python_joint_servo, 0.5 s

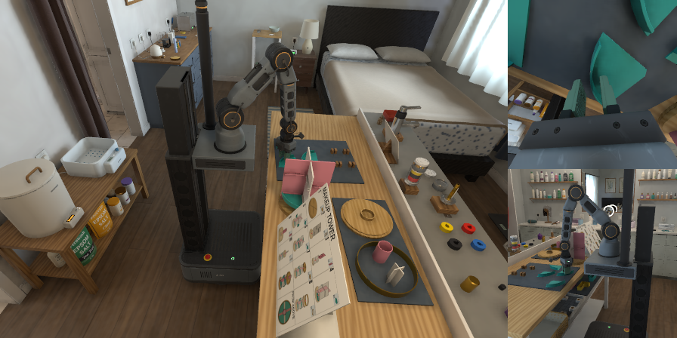R joints -18 36 136 -1 8 -25, 340 91 39, 0 0 -100, 69 -72 0, 26. Torso joints 579. Base. Camera 179 -1075 900, 0 77 -64, 100 3 3
arm.servo_j([-0.316, 0.626, 2.377, -0.010, 0.139, -0.440])
arm.gripper.move(0.026)
torso.move(0.579)
base.move(0.000, 0.000, 0.000)

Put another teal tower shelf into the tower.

arm.servo_j([-0.317, 0.673, 2.362, -0.014, 0.105, -0.435])
